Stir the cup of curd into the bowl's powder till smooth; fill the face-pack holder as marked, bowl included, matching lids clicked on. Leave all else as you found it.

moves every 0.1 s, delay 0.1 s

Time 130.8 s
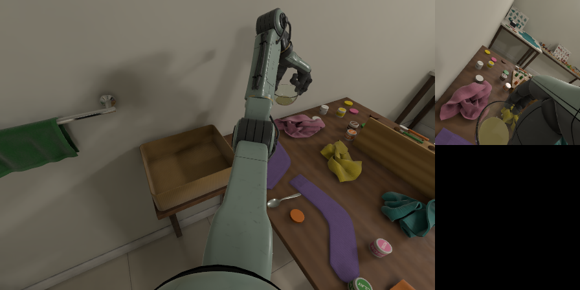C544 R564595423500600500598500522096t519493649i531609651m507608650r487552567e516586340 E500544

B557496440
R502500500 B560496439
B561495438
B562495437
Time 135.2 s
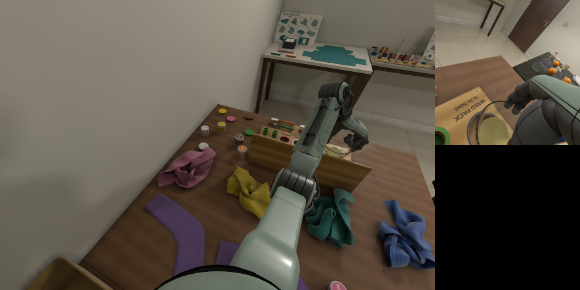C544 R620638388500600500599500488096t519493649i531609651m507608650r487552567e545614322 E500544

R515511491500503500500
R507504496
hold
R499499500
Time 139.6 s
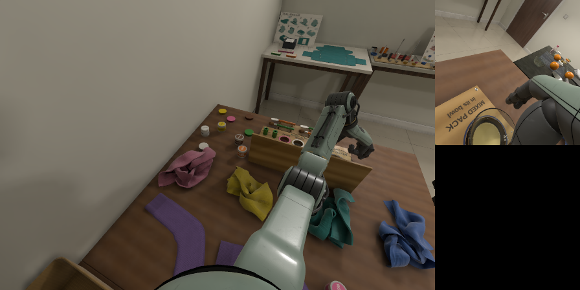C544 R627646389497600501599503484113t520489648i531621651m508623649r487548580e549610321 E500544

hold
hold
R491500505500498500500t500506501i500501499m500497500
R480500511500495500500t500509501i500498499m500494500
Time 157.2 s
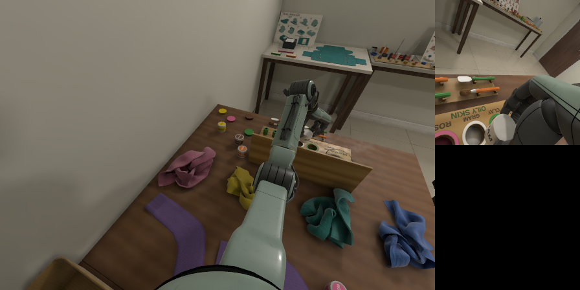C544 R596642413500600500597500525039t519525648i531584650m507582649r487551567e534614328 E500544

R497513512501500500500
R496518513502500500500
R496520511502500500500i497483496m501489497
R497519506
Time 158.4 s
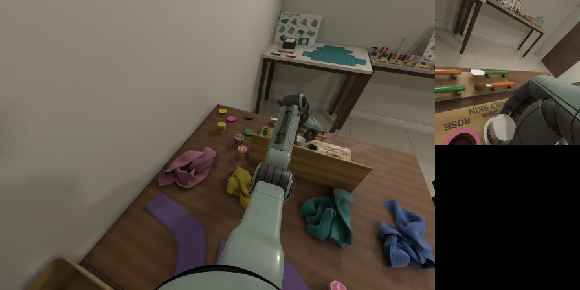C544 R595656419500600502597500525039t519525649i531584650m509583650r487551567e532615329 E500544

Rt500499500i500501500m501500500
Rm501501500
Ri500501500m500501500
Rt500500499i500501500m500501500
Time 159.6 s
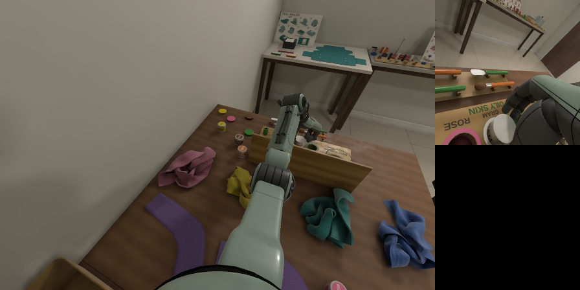C544 R595656419500600502597500525056t520519648i531594650m508594650r487548578e532615329 E500544

hold
R500491500t500499500i500501500
R500483500
R499479500
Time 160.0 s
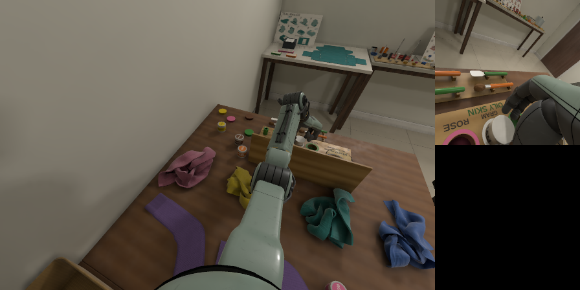C544 R595654419500600502597500525056t520519648i531594650m508594650r487549579e532614329 E500544

R497482501500499501500
R491489506500496501500
R483496510500494500500
R472500515500491499500
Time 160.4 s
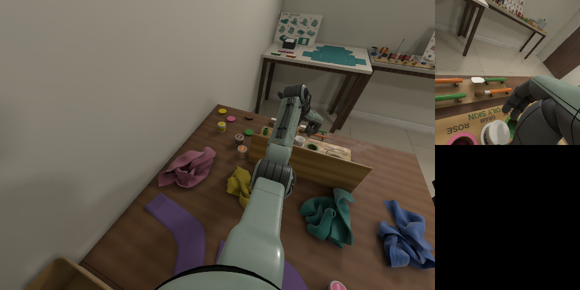C544 R592647421499600502596500529057t520518648i531594650m508594650r487549579e532612330 E500544

R464501518499488499500
R458500520499486500500
R456500521500485500500
R456500520500485500500
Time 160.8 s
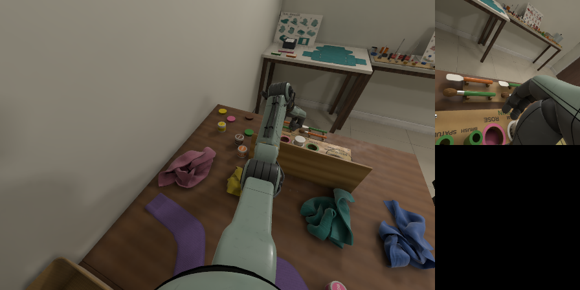C544 R575647429500600501588500547057t520518648i531594650m508594650r487549579e526614332 E500544

R455500519499485500500
R454500518500486500500
R455501517500486500500
R458504515500486500500
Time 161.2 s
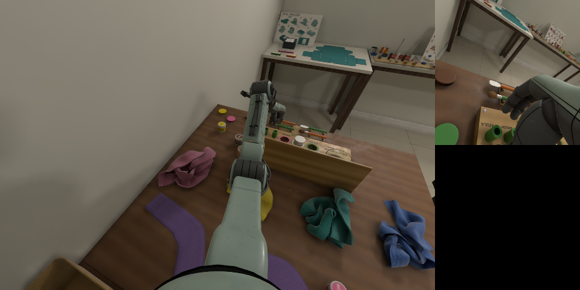C544 R555648438500600501576500565057t520518648i531594650m508594650r487549579e517615334 E500544

R463506512500488500500
R473509508500492501500
R484508505500495501500
R493504502
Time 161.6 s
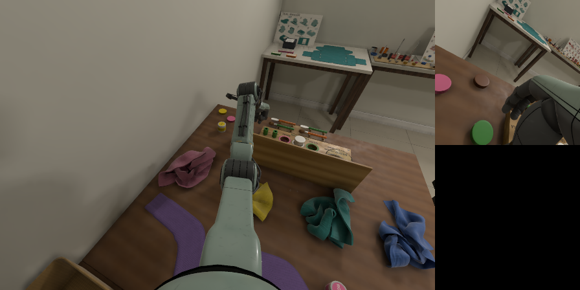C544 R541651442500600500564500576057t520518648i531594650m508594650r487549579e511616334 E500544

R498501501500499500500
hold
hold
R500507502
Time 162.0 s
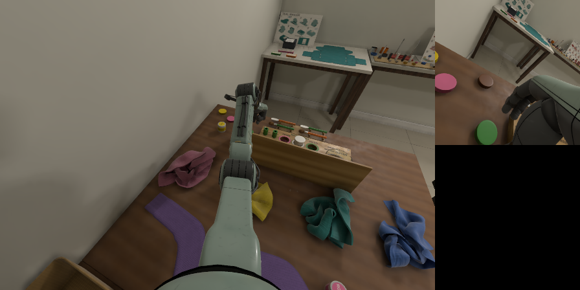C544 R540652443500600500563500578057t520518648i531594650m508594650r487549579e510616335 E500544

R499516504
R498523506
R498526507
R499522504
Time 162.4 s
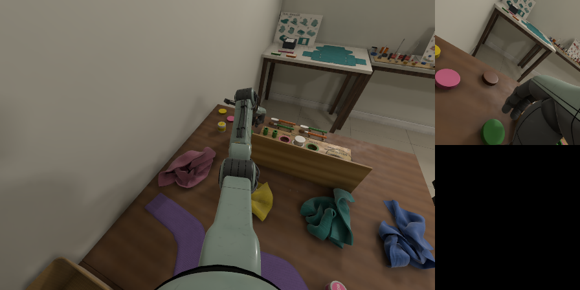C544 R539659445500600499563501578057t520518648i531594650m508594650r487549579e510615335 E500544

R500515501
R500508500
hold
hold
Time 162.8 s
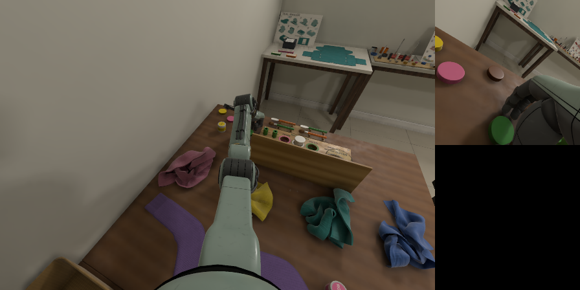C544 R539665446500600500563500578057t520518648i531594650m508594650r487549579e510615335 E500544

hold
Rt500504500i500496500m500496500
Rt500505500i500495500m500495500
Ri500495500m500495500
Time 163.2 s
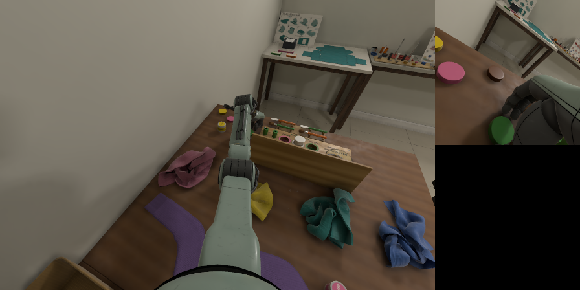C544 R539665446500600500563500578053t520520648i531592650m508592650r487549579e510615335 E500544

Rt500504500i500494500m500495500
Rt500503500i500494500m500495500
Rt500503500i500494500m500495500
Rt500499500i499500500m500495500
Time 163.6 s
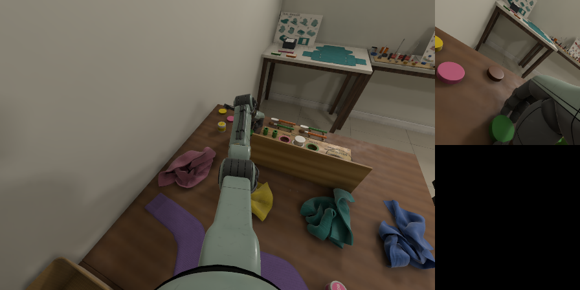C544 R539665446500600500563500578044t520523649i531586650m508586650r487549579e510615335 E500544

Rt500504499i499497499m500498499
Rt501515497i499492498m500495498r500500498
Rt502526494i499487497m500491496r500500496
R500495500t502528494i499486497m500489496
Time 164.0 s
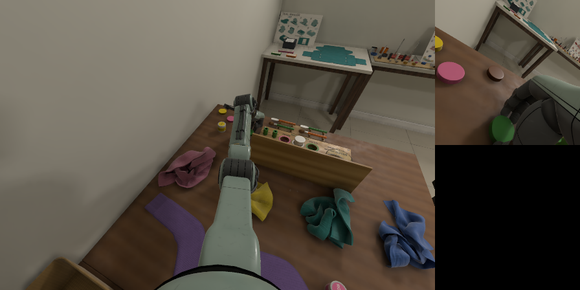C544 R539665446500600500563500578041t520524648i531585650m508584650r487549578e510615335 E500544

R500485500t502527494i498485497m500488496r500500497
R499476499r500500497
R498473497r500500497
R493472492i498485496r500501497
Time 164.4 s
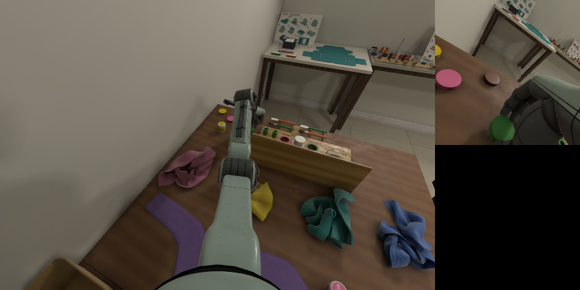C544 R539658445500600500563500578040t519525648i531585650m508583649r487549574e510615335 E500544

R486471484500499500500r500501497
R481475476500498499500
R479480471499498499500r500501497
R477485468499497500500
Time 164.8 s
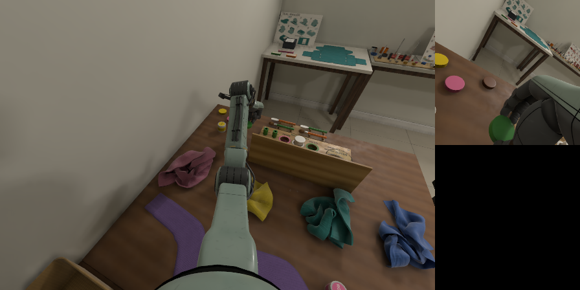C544 R532646437501600501562498579040t519525648i531584650m508583649r487550570e507621332 E500544

R477490464499497500500
R477494460498498500500r500501498
R477498456498498501500
R478503454499497501500
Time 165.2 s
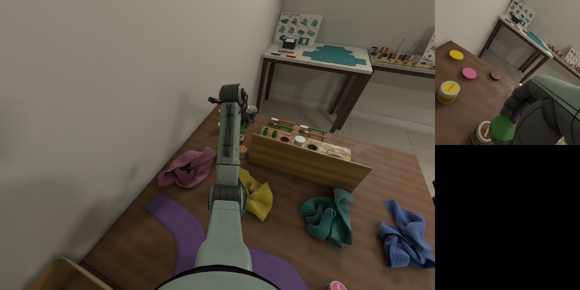C544 R522641421502600501559498581040t519525648i531584650m508583649r487551568e502633325 E500544

R480509455499497501500
R483514459498498501500
R487514469498498501500
R491511480
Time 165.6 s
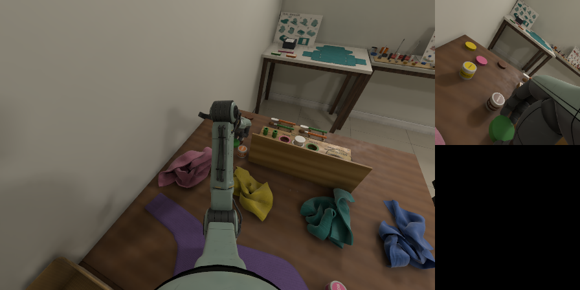C544 R514645402501600501556499583040t519525648i531584650m508583649r487551567e498646313 E500544

R495507490
R499503497
hold
hold
